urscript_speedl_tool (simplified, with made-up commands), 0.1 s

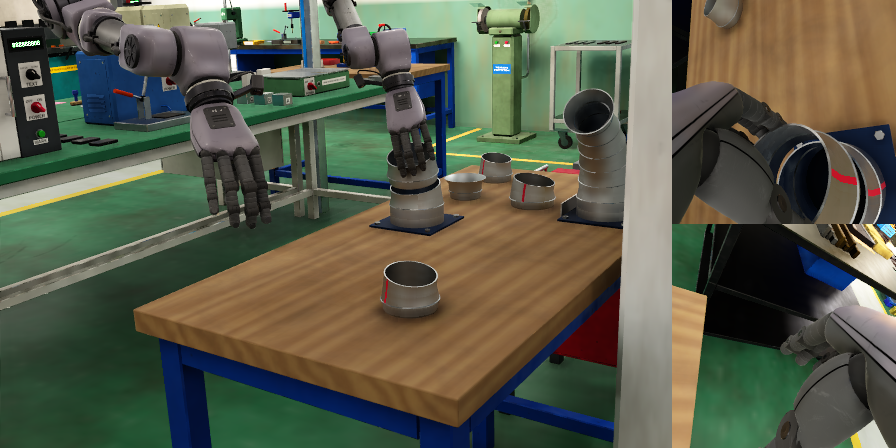R -138 270 1049, 0 100 0, 42 0 -91, 96, tips 15 -12 123, 26 105 124, 5 106 125, -16 106 122, -40 102 103. L 129 337 1649, 22 93 29, 6 -31 95, 93, tips 15 6 125, 26 -101 126, 5 -103 125, -15 -98 122, -38 -95 107. Base. Camera 485, -1 28 96, 100 5 0

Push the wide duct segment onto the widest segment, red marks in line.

right: speedl(in_tool([0.000, 0.000, 0.000, 0.00, 0.00, 0.00]), a=5)
right: rq_move(0)
right: set_thumb([0.000, 0.000, 0.000])
right: set_index([0.000, 0.000, 0.000])
right: set_middle([0.000, 0.000, 0.000])
right: set_ring([0.000, 0.000, 0.000])
right: set_little([0.000, 0.000, 0.000])
left: speedl(in_tool([0.006, 0.008, 0.020, 0.02, -0.24, 0.03]), a=5)
left: rq_move(48)
left: set_thumb([0.000, 0.000, 0.000])
left: set_index([0.000, 0.000, 0.000])
left: set_middle([0.000, 0.014, -0.001])
left: set_ring([0.002, 0.014, 0.000])
left: set_little([0.000, 0.000, 0.000])
set_base([0.000, 0.000, 0.00])
